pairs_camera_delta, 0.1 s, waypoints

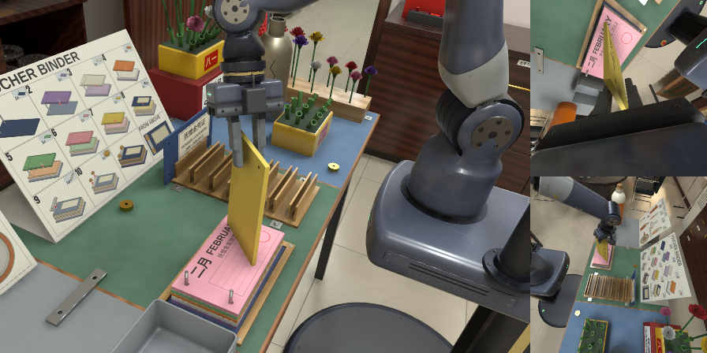R -27 -30 716, 4 96 29, 90 -16 40, 26. Base. Camera 621, 11 -81 -58

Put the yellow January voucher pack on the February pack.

position x=+4 y=+5 z=-5 rotation rx=+19.3 ry=-3.4 rz=+8.5 | base forward=+0 left=+0 turn_left=+0.0
